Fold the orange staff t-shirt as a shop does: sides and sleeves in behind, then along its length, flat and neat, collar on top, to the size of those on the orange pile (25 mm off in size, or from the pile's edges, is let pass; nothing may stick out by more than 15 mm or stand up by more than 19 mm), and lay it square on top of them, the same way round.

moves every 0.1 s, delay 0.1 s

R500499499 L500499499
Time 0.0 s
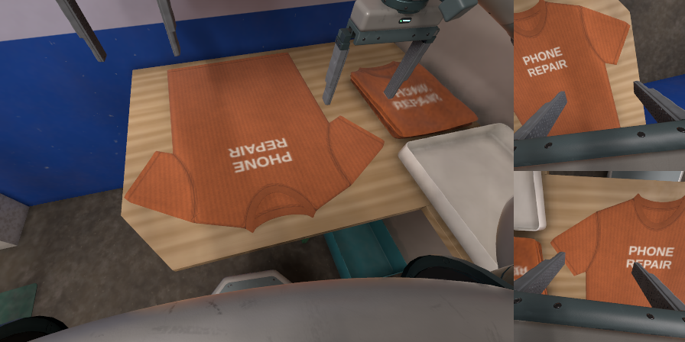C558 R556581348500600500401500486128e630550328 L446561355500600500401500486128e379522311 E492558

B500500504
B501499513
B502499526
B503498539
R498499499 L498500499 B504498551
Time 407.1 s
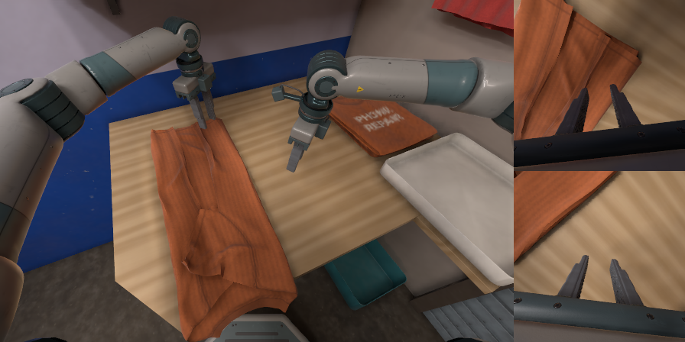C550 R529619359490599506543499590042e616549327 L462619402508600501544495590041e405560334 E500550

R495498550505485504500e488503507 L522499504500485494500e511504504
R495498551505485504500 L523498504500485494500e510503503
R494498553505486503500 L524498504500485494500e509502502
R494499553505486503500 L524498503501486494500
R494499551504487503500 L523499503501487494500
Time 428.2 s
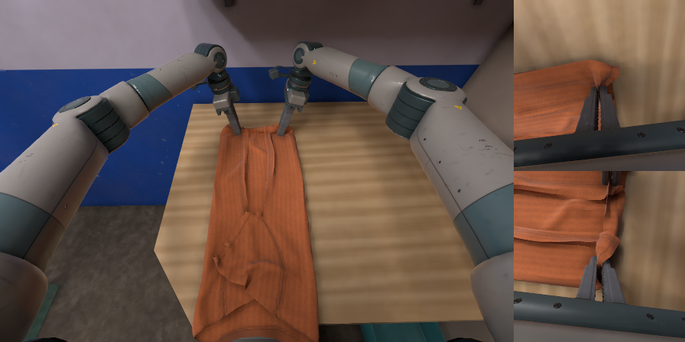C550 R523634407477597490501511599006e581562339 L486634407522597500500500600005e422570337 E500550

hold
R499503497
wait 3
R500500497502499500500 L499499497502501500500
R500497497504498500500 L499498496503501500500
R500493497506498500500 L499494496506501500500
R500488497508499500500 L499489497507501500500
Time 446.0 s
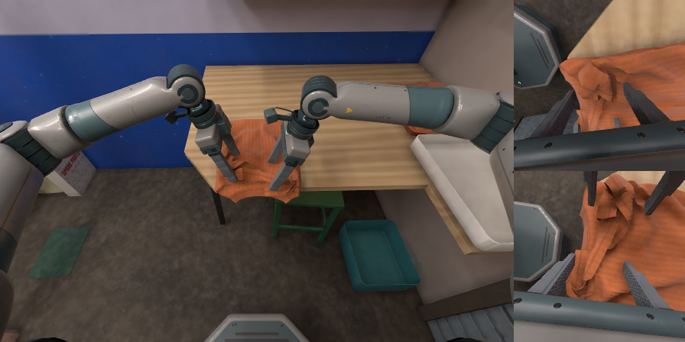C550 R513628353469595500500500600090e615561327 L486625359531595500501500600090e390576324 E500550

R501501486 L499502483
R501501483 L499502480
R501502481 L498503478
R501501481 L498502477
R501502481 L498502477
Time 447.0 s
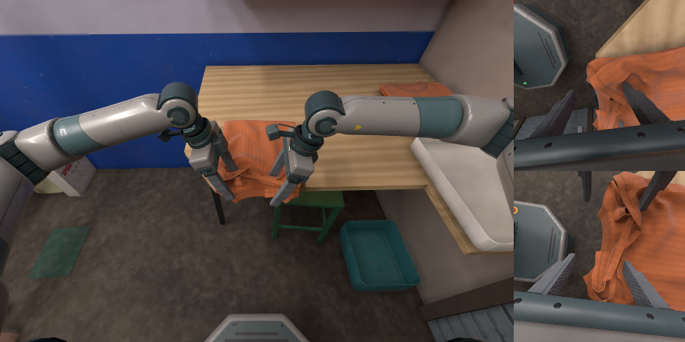C550 R514630341469595501501500600090e619562325 L485628345531595500501500600090e385578320 E500550

R502502481e503500498 L495503477
R502502480 L495503477
R502502480 L496502477
R502502479 L495502476
R502502479 L496502476
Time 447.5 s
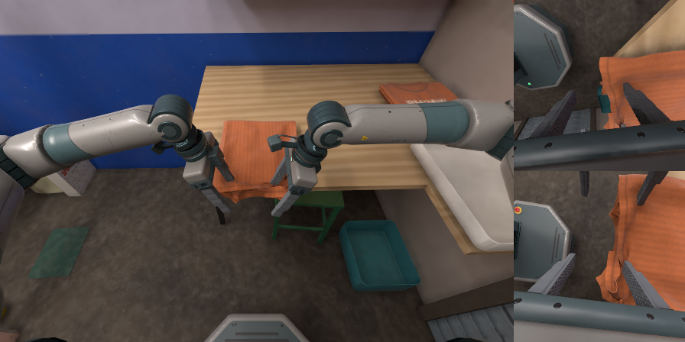C550 R515631334469595501501500600090e620562324 L483629336531595500501500600090e381579317 E500550

R502501480 L496502475
R502500481 L497502476
R502499483 L497501477
R501496486 L497498480
R501492488 L498495483
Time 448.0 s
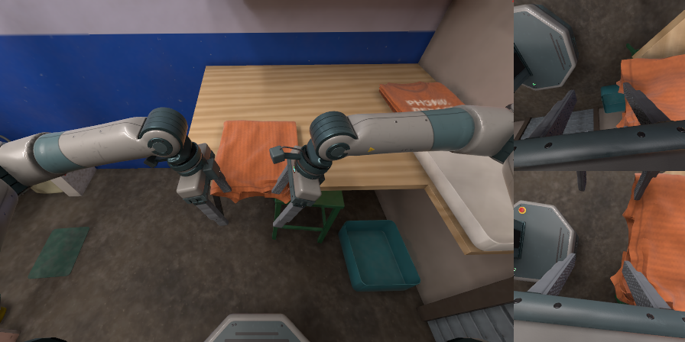C550 R516632327469595500501500600090e621564324 L482630327531595500501500600090e379580315 E500550

R501489490 L499491487
R501488492 L499488489
R501489494 L500488492
R500490496 L500490493
L500493495
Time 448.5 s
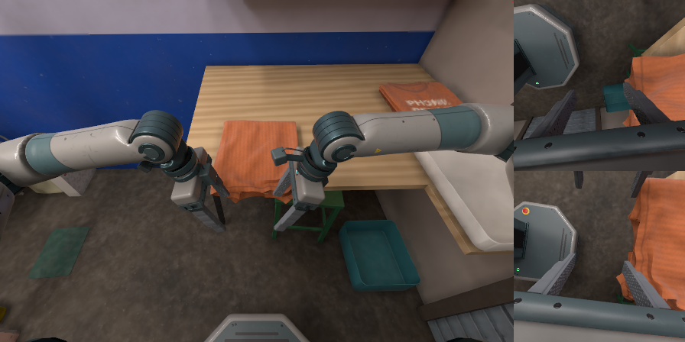C550 R516628324469595500501500600090e622562324 L481627323531595500501500600090e378579315 E500550

R500496498 L500496497
hold
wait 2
R500499500
R499499501500499500500 L499499500 B499499499
R497499503 L497499502 B497499498
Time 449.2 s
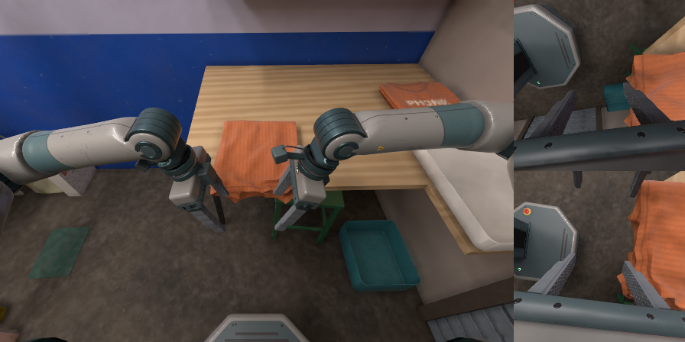C550 R516627323469595500500500600090e622561324 L481626322531595500501500600090e378578315 E500550

R495499504 L496499503500499500500 B496498497
R493499505500499500500 L494499505 B494498496
R492499507 L492499506500498500500 B493497495
R491500510500498500500 L490500508 B492497494
R489499512e489497507 L488499509500498500500 B491496493
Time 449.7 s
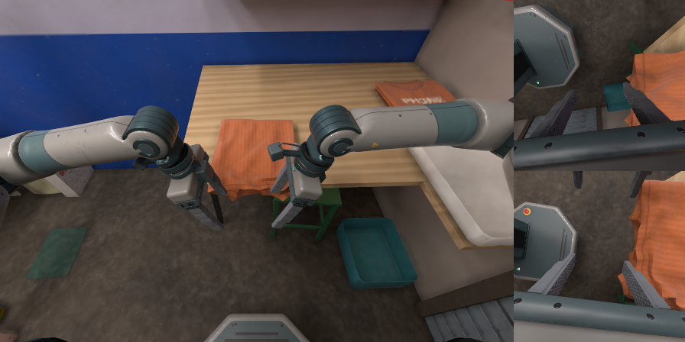C550 R514627325469595500499500600090e620561325 L479626323531595500500500600090e376578314 E500550

R487499513500498500500 L487500511500498500500 B490495492
R485499514501498500500 L485499512500498500500 B489495491
R484499515501498500500 L484499513500497500500 B488495491
R482499517501497500500 L482499514 B486495490
R480499518500497500500 L481499514501497500500 B485494490
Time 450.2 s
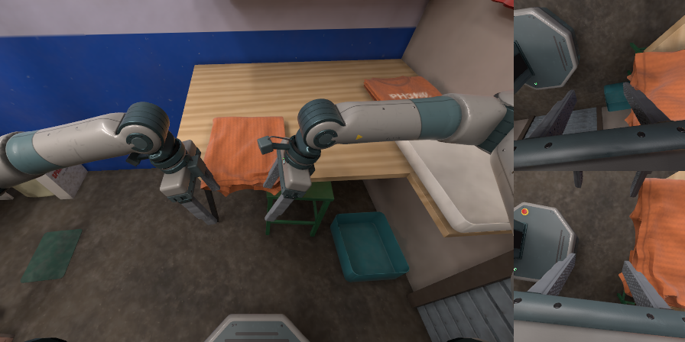C550 R509628330469595499497500600090e615561328 L474627328531595500497500600090e372577310 E500550

R480499519500497500500 L480499515501497500500 B485493489
R479499520500497500500 L480499515501497500500 B485493489
R479499521501497500500 L479499516500497500500 B485493488
R477499521501497500500 L478499517500497500500 B484494488
R476499520501497500500 L477499516500497500500 B484493488
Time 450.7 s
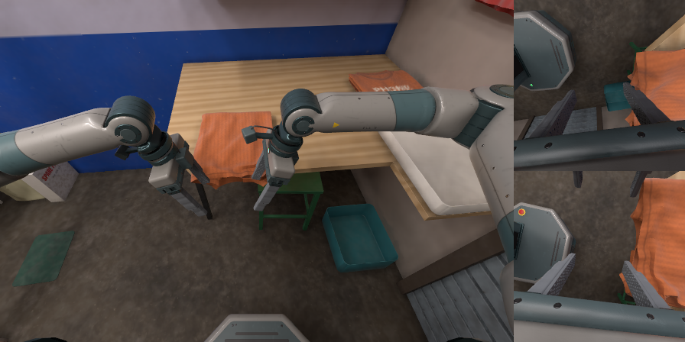C550 R502628338470595497492500600090e607561332 L467627334531595502493500600090e366575305 E500550

R476499520500497501500 L477499516500496500500 B483493488
R477499520500497501500 L477499516500496501500 B484493488
R478499520500497501500 L477499516500496501500 B484494488
R477499519501497500500 L477499516 B485493488
R477499519501497500500 L478499515501497500500 B485493488
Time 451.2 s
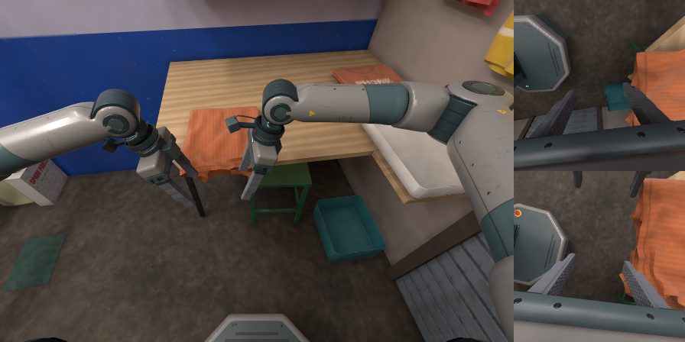C550 R493627346469595496488500599090e597561336 L458626340531595503489500599090e362574301 E500550

R478499518501497500500 L479499514501497500500 B485494489
R479499517 L480499513501497500500 B486495490
R479499515500498500500 L480499512500497500500 B487494490
R481499514500498500500 L481499512500497500500 B488494491
R483499514500497501500 L484499511 B488495491
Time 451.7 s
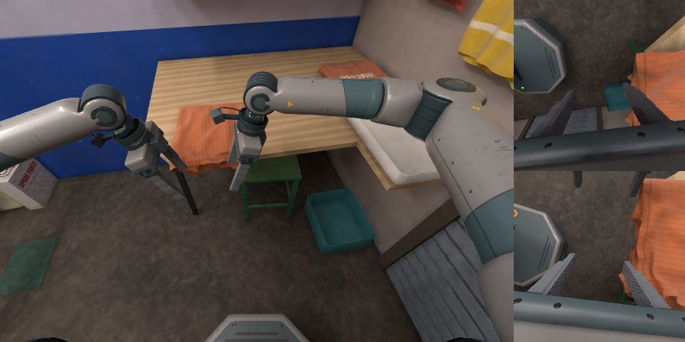C550 R484627353470595495485500599090e588561339 L450627346531595505485500599090e359572297 E500550

R485499512 L485498509500498500500 B490496492
R485499510501498501500 L486499508500498500500 B491496493
R487499509 L487499507 B492497495
R489499508501499500500 L490500506501498501500 B493497495
R491498506 L492499504 B495498496
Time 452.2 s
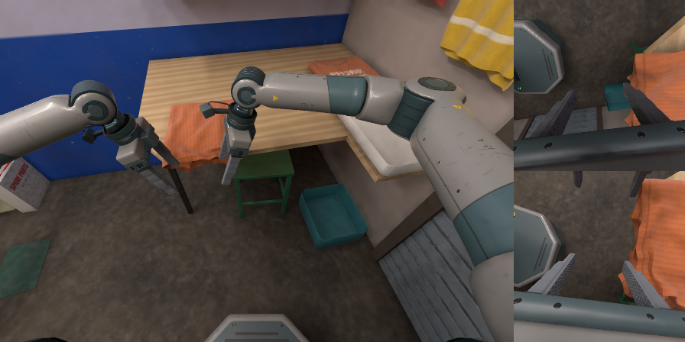C550 R478628358470595494482500598090e581562340 L444627350531595505482501598090e357571294 E500550

R494499504500499500500 L494499503 B496498497
R497499503500499500500 L496499502
R498499501 L498499501
L500499500500500500500
L500499500
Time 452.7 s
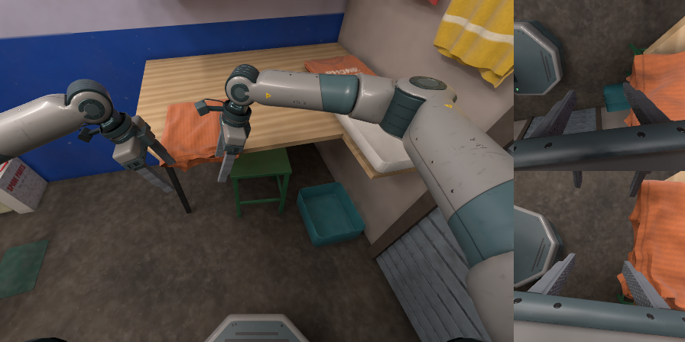C550 R475627360470595494480500598090e577562340 L441627351530595506481500598090e356571293 E500550

R501499499
hold
hold
R501499499501500500500 L501499499501500500500
R501499499503500499503 L500499499503499500503
R502499499505500499500 L500499499505499500500
